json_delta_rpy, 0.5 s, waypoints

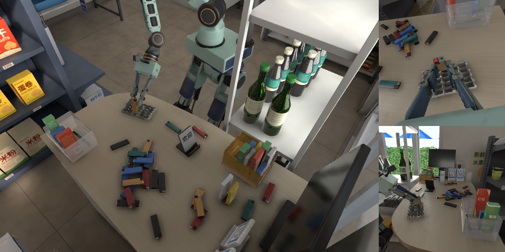R 508 23 71, 72 33 -61, 41 -91 0, 22. Base. Camera 874 769 866, -43 -47 -77, -74 67 0

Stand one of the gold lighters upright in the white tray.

{"arm": {"position": {"x": 5.8, "y": 1.9, "z": -9.7}, "rotation": {"roll": -3.9, "pitch": 7.9, "yaw": -0.1}, "grip": 0.10}}
